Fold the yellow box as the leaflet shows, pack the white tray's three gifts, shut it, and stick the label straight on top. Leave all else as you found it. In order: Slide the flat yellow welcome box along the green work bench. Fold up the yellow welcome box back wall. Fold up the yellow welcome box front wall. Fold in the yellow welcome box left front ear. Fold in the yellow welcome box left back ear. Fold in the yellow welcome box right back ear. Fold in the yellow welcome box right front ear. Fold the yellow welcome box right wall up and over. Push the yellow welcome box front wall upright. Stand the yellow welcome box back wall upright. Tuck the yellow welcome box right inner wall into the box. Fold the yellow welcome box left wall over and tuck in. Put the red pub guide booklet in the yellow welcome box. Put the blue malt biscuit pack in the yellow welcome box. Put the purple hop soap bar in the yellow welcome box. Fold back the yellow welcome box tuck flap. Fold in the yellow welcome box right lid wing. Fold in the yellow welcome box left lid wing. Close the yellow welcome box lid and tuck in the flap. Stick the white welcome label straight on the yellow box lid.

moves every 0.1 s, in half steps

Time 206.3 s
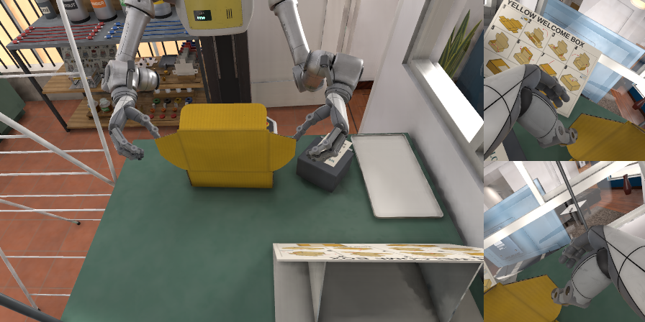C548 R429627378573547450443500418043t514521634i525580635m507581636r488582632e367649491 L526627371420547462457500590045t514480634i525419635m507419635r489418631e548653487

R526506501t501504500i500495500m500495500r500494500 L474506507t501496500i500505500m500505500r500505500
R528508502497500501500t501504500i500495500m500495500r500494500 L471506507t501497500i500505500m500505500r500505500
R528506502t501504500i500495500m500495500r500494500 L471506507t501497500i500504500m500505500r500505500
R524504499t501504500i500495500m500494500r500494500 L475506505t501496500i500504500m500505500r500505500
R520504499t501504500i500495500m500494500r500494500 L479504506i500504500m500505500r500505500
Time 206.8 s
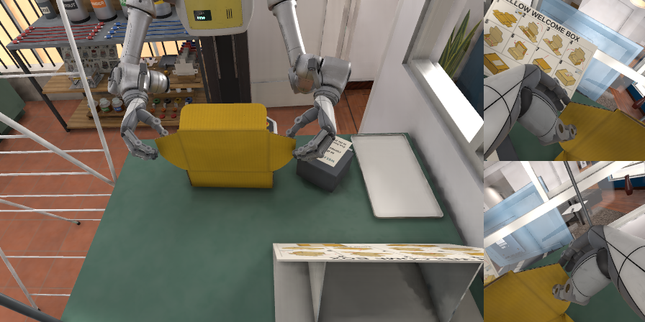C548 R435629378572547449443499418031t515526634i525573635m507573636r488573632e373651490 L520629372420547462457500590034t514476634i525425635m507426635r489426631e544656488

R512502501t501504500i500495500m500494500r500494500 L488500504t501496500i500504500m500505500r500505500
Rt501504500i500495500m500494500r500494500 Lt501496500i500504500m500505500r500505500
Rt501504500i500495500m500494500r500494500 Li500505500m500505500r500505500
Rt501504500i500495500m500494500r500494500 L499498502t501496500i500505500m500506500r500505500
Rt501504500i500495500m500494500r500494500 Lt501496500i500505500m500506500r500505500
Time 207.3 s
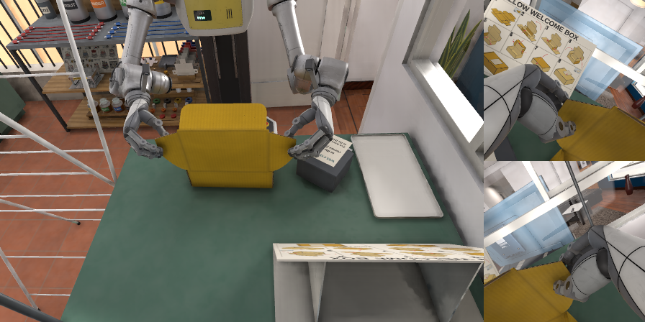C548 R436629378572547449443499418014t516533634i525565636m507563636r488563632e374651490 L518629372420547462457500590019t515470634i525433635m507436636r489434632e543656488

Rt501504500i500495500m500494500r500499499 Lt501496500i500505500m500506500r500505500
R501498503t501504500i500495500m500494500 Lt501496500i500505500m500506499r500501500
Rt500499500i500494500m500495500 Lt501496501i500505500m500506500r500499500
Rt500499500i500494500 Lt501496500i500505500m500505500
R499498504t500505499i500498499m500498499 L499498504t501495500i500505500m499500500
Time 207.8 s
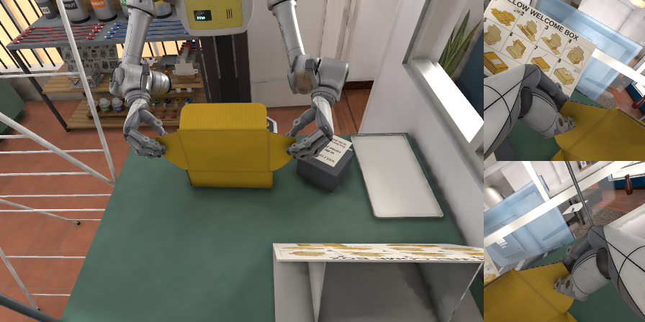C548 R437629378572547449443499418006t516534634i525556636m507556636r488563631e374651490 L518629372420547462457500590006t516464635i525441636m507443636r489436632e543656488

R503498509500506500500t501512497i499497498m500497498 L498498511500492500500t500499500i500505500m500499499
R505498518500514500500t502518495i499495497m499495497r500499500 L498498518500484500500t501493498i499502498m500504498r500502499
R509498523501522498500t501516495i499495497m499493496r500498499e532516502 L494496523500480500500t501488496i499504497m500508497r500503499
R512496525503524499500t501515495i499494497m499491495r500497499e540516501 L489496527502476501500t501484494i499506496m499509496
R518496524503526499500t501514495e552516498 L485494526502474501500t501485495i499505498r500503499e469520518
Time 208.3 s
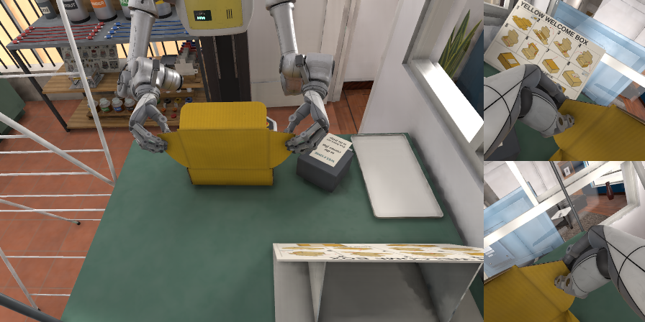C548 R438629382564547439431500428000t517540634i524554634m506557636r488563631e380655491 L518629376428547449442500582000t517460633i524445634m506443636r489436631e537661492

R523494523501528498500t500514496e558514495 L481494526503474499500t501486495i499505498m499509496e483516515
R529494522500528500500t500513496 L476496525503474499500t500487496r500503499e487512513
R533494519500526500500t500513496 L470494523502474501500t500488496i499507497e484510509
R537494517500522500500t500512495i498493497m500493497e543494483 L466494523500478500500t500489496e490506508
R538496515500516500500t500513495e524484478 L465496520500484500500t500488496m500507497e499504504
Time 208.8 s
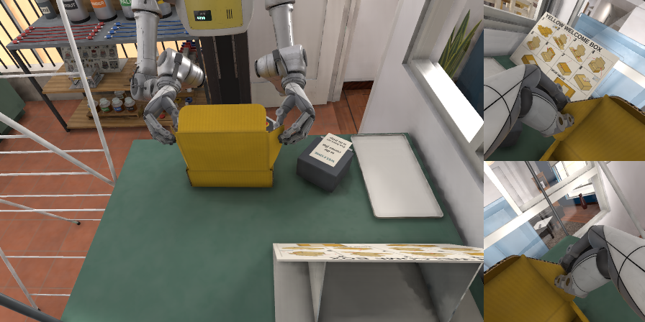C548 R443629386549548427417500444000t517540634i524555634m506554634r488561630e393657490 L513628381440548436426499568000t517459633i524445634m506445635r489439630e534664495

R537496510500510500500t500513495i499492497m500495498e518484481 L465496517500492500500t500488496m500505498e512498501
R536496507t500514495m499497499e511482481 L464496514t500487495e517494497
R537496503t500515495e503480481 L466498508t500486495e506494494
R533498501t500516495i498493497e502482482 L465498506t500486495i499506498m500504498e492498494
R527502506t500515495m500495498e503494492 L468500508497504501500t500486495i498509497m500506497e489504502
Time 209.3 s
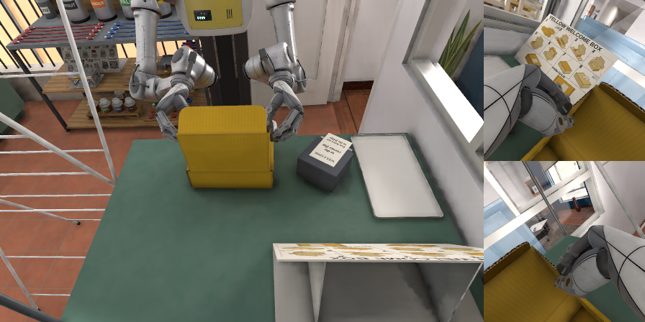C548 R450628388544548424413500450004t517539634i525561636m506558636r488561630e394653486 L507628384444548432422499563005t517461634i525439636m506441637r489439630e535664496

R520504513496494499500t500514495i498488496m500492497e498504503 L476504515494506501500t500487495m500508496e496510514
R517510521493494500500t499514495m500492496 L484510523493506503500t499487495m500510495e501518527
R516516527490492501500t499514495m500491496 L488516528492506502500t499487496e507522536
R513522530490492501500t499514495m499489495 L490520529489508502500t499487496e521522540
R512526532490492501500t499514495 L490526529489508502500t499487496e523522544
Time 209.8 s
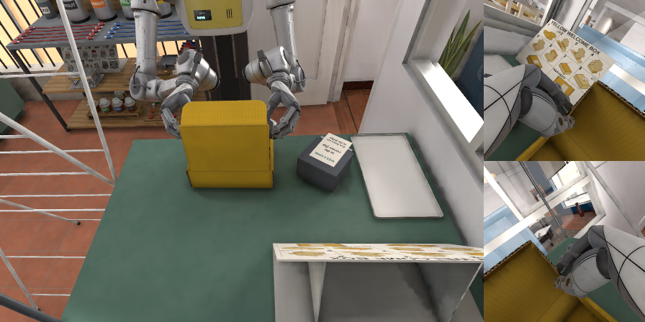C548 R451631394544541420413495450006t517539634i525562637m507559637r488561630e392657490 L506631390444541428422504563007t516462634i524438636m508440637r489439630e536669504

R509530530490494501500t499514495i498485494e495534540 L494530527490506501500t500486495
R504534527490494501500t499514495e495534544 L499532526492506502500t500485495
R499534523492494502500t499514495i497485494m500491495e485526538 L504532522492506502500t500485495i498513495
R498530521493494503500t499514495m500492496 L505530518492506502500t500486495i498515494e525512538
R501520513t499514495i496485494 L501520510t500486496e524506521
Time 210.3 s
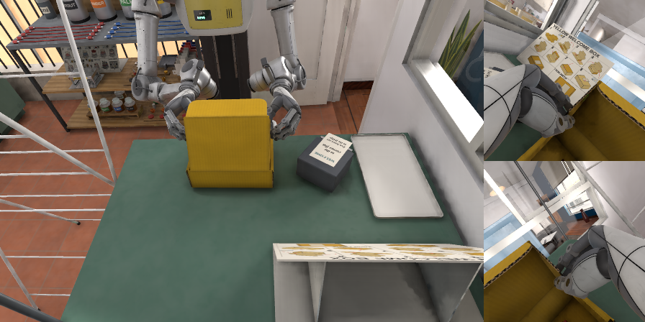C548 R450638400544535417414490450003t517539634i525560636m507557636r488561630e389664500 L508638396443534425423510563003t517461634i525441635m508442636r489439630e539675517

R504510505500496500500t499514496i497485494 L498510503500504500500t500487496e514500504
Rt499514496i497485494 Lt500487496e507498497
Rt499514495i497487495 L493502500t500487496
Rt499514495m499493497 L493502500t500487496
R504504501t499514495i497485494 L492504502t500487495i498512495
R505508503500496500500t499514495 L491508503500504500500t500486495
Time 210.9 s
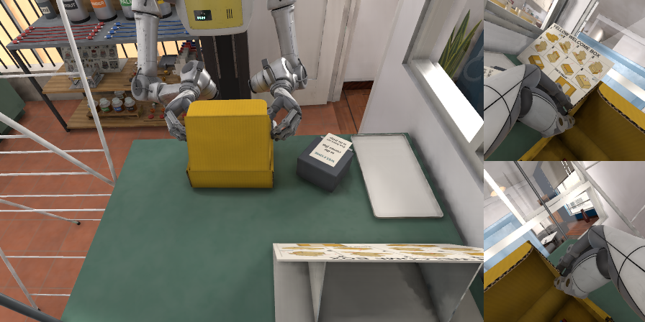C548 R450639400544534417414490450003t517538634i524559635m507556636r488561630e389665501 L509638396443534425423510563004t517462634i525441635m508442636r489439630e540675518

R506512506498496499500t499515495i498487495 L491510506497504501500t500487496i498511496
R506514506497498501500t499515495i498488495 L488514507t500486496
R506514506497498501500t499515495 L488514507498502499500t500486496
R506514506t499515496i498487495 L489514505498504499500t500486495
R507512504500496500500t499515496 L491512503t500486495i497512495
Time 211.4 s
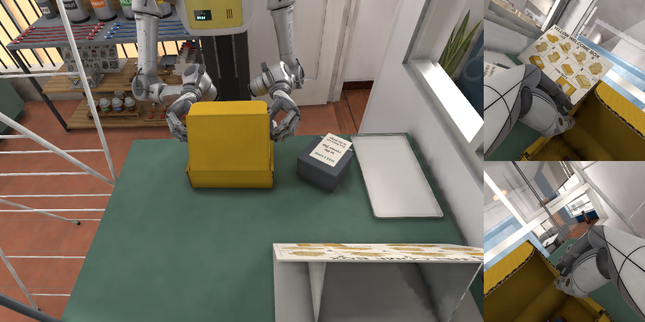C548 R450641402544531416414488450004t516538634i526559636m506556636r488561630e388667503 L508641398443532424423512563005t516462634i526440636m508442636r489439630e538677522

R506508502t499515495 L492508502500504500500t500486495
Rt499515495m500494497 Lt500486495
Rt499515495 Lt501486495
Rt499515495 Lt501486496m499508497
Rt500508497i498492497m500497498 Lt501486496
Rt500501500i500499500m500499500 Lt501486496i497513495
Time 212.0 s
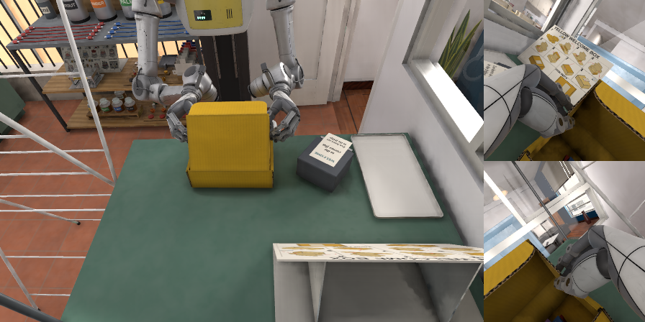C548 R450642402544531416414488450004t516537634i526559636m507556636r488561630e388667504 L508641398443531424423512562005t516463634i525440635m508443636r489439630e538677523

Rt500499500i500501500m500501500r500501500 Lt501485495i497514494
Lt501485495
Rt500500499i500500499m500502500r500502500 Lt501485495
Ri500500499r500502500 Lt501485496
Rt499496500i500503500m500505500r500505500 Lt501485496
Rt499493500i500508499m499510499r500509501 Lt501485496
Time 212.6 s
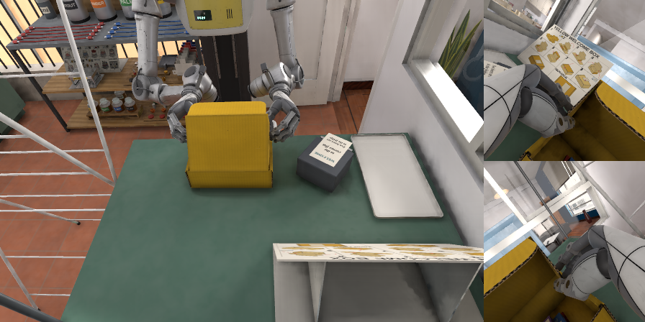C548 R451642402545532417415488449011t516534634i526563636m507560636r488564630e388667504 L508641398443531424423512563005t516463634i525441635m508443636r489439630e538677523

Rt499491500i500512499m499513499r500511501 Lt501485495
Rt499491500i499515499m500513500r500512501 Lt501485495
Rt498491500i498515499m500511500r500512500 Lt502485495
Rt498490500i498510500m500511500r500511500 Lt501486495
Rt499491500i499505501m500509500r500509500 Lt501487496m499505497
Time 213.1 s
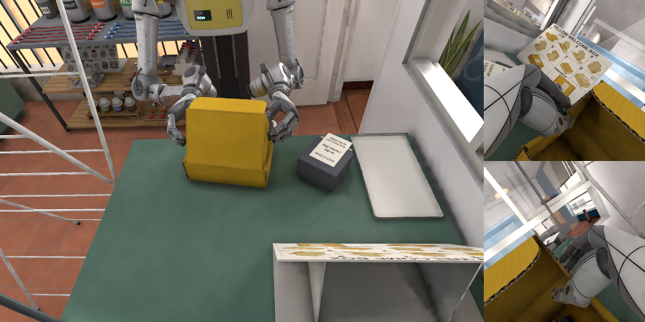C548 R451642402545532417415488449045t514520634i525584634m506579636r488583631e388667504 L507642398443531424423512563000t517461634i524443634m507445636r489439630e538677522

Rt499495500i500501501 Lt501488496
Rt500499500r500501500 Lt501487496
Rt500502500r500498500 Lt501487496
R497500508 Lt501487496
R494500520 Lt501487496
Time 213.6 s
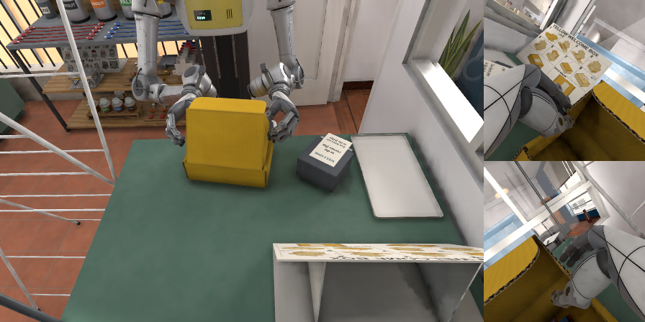C548 R451642402545532417415488449052t513517634i525585635m506584636r488586631e388667504 L507642398442531425424512563001t517461634i524443634m507445635r489439630e538677522

R488498533 Lt501487496
R478492541501498503500e472504520 Lt501487496
R463474541502496508500e456496512 Lt501487496
R449450533504492515500e445482497 Lt501487496
R453434519509488523500e443464474 Lt501487496
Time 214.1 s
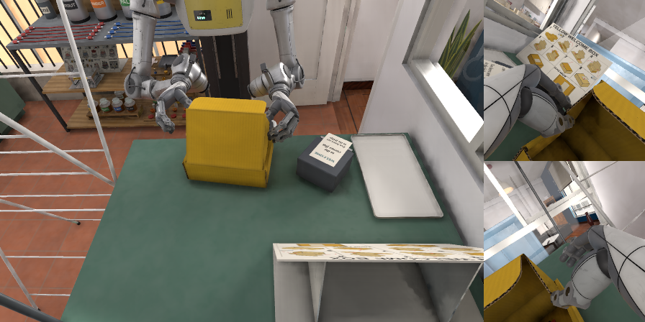C548 R443638411546536419417484446053t513516634i525585635m506584636r488585631e379667508 L507642398442531425424512563001t517461634i524443634m507445635r489439630e538677522

R474428507514484533500e453446445 Lt501487496
R498428499517480543500e469432424 Lt501487496
R513426494518478545500e483424414 Lt501487496m499504498
R522428493519478544500e492416411 Lt501487496
R528434490519478544500e502412415 Lt501487495
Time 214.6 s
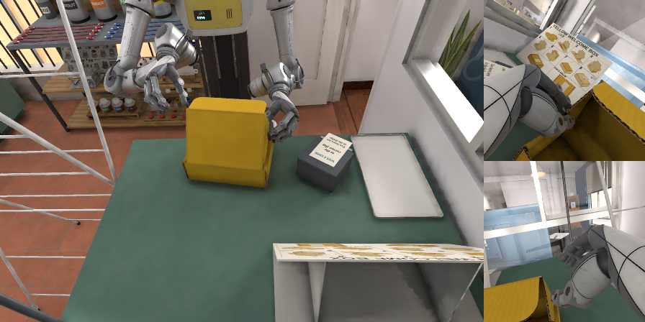C548 R442620411541563434437467429051t513517634i525585635m507585636r488585631e371649489 L507642398442531425424512563001t517461634i524443634m506445635r489439630e538677522

R535444487519478544500e512412421 Lt500487495
R543456483517480543500e522414428 Lt500487496
R549466480516478544500 Lt500487496
R559478477516478544500 Lt500487496
R564488476517478543500 Lt500486496m500503499
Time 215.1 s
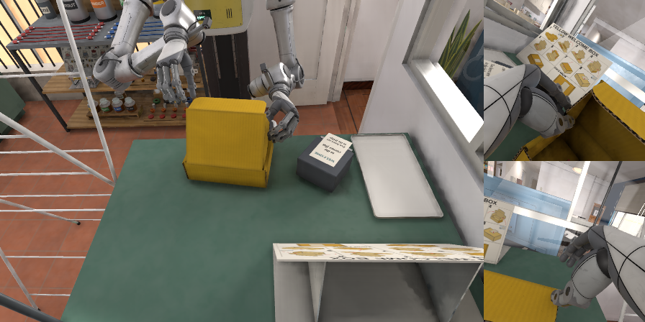C548 R455611406519586453472459413051t513517634i525585635m507585636r488585631e378627471 L507642398442531425424512563001t517462634i524443634m506446635r489439630e538677522

R566494477517478543500 Lt500487496
R559498477516482537500 Lt500487496
R548506479511488524500e537462477 Lt500486496
R535516483505494511500e525482488 Lt500486496
R525520488 Lt500486495
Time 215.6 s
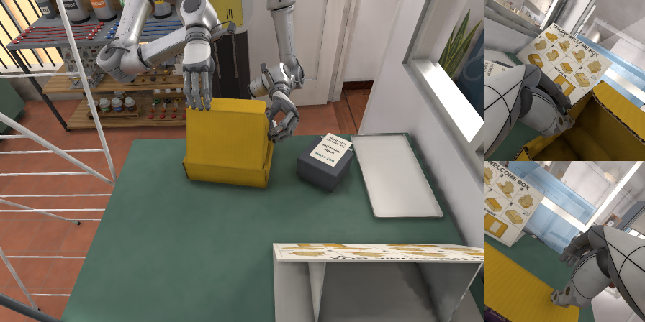C548 R467613401502593464492464407051t513517634i525585635m506585636r488585631e390614462 L507642398442531425424512563001t517462634i524443634m506446635r489439630e538677522

R514516493 Lt500486495i498511495
R507508497 Lt500487495
Lt500487496
R499500502 Lt499487496
Lt499486496
R499502504 Lt500492498i499506498m500501500
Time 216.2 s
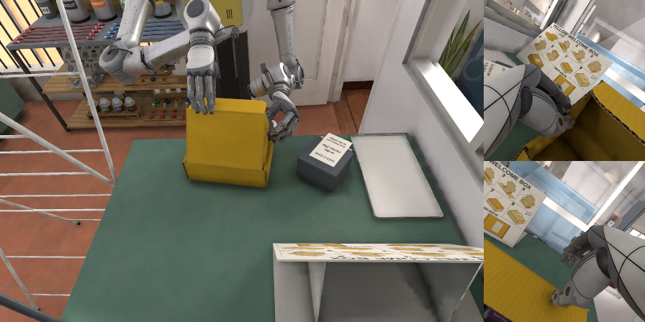C548 R469615400502593464492464407051t513517634i525585635m506585636r488585631e392615462 L507642398442532425424512563001t517462634i524444634m506446635r489439630e538677522

R499504509503504499500 Lt500499500i500501500m500501500
R498506513t500499499 Lt500501500i500499500m500499500r500499500
R499508519504504501500
R500510522504504501500t500497500 L501500506i500499500m500498500r500498500
R502512523506504499500 L503500517t500500499i500499500m500498500r500498500
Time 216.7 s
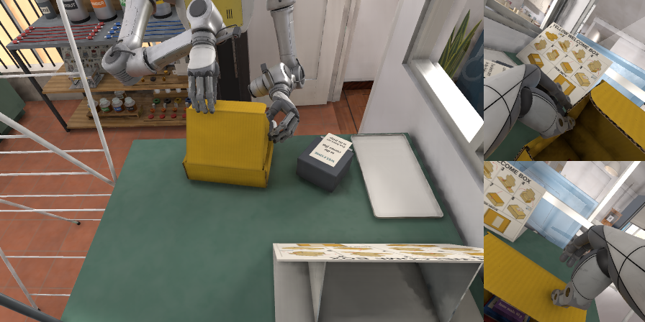C548 R469618404501594467489467406051t513518634i525585635m506585636r488585631e393617463 L507642398442532425424511564005t516464634i525442635m506444635r489438630e539677523

R502514523t499497500 L509498530t499504499i500495500m500495500r500495500
R502512523 L516496542t499509499i500491500m500489500r500491501e522504529
R502514518 L531488540t498511500i500487501m500485500r500489501
R503516517503498499500 L556476532t498511501i500487501m500484500r500488501
R503520514506498499500t500499501 L568468521t498510500i500488500m500486500r500489500
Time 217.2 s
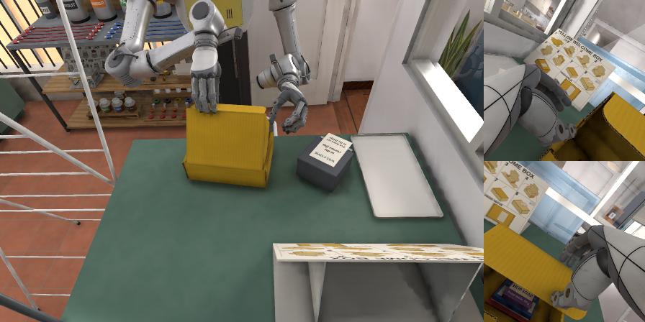C548 R470622409502595469489470405053t513516633i525585635m507585636r488585631e394620464 L517639407442532425424512564035t514477634i525426635m506426635r489423631e546678530

R503526514506500499500 L564468516t499505500i500492500r500493500e565480503
R501534513506500499500t500500501i500499500 L547474512r500498500
R499540512507500500500t500501500m500500499 L522486507t500499500
R497544508502502501500e493520510 L503494502t500498500
R496546502487504501500t500504500i500498500m500498500r500497500e487522513
